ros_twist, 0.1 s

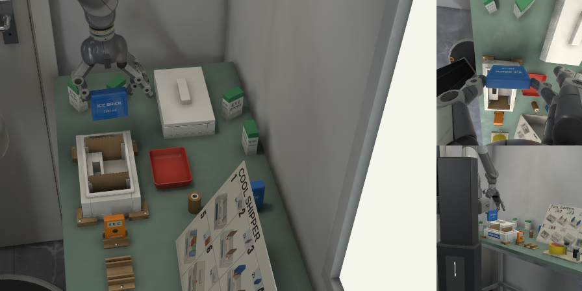R 474 -10 205, 2 -1 -100, 88 -47 3, 88, tips 0 -59 176, 30 97 175, 0 52 178, -30 101 174. Base. Camera -331 -1225 1394, 51 51 -69, 74 -67 4

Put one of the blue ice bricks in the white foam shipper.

twist: {linear: {x: -0.100, y: -0.062, z: -0.020}, angular: {x: 0.01, y: -0.01, z: -0.13}}
gripper: {position: 0.073}
thumb: {thumb_x: 0.000, thumb_y: 0.000, thumb_z: 0.000}
index: {index_x: 0.000, index_y: 0.000, index_z: 0.000}
middle: {middle_x: 0.000, middle_y: 0.000, middle_z: 0.000}
ring: {ring_x: 0.000, ring_y: -0.016, ring_z: 0.002}
cmd_vel: {linear: {x: 0.000, y: 0.000}, angular: {z: 0.00}}
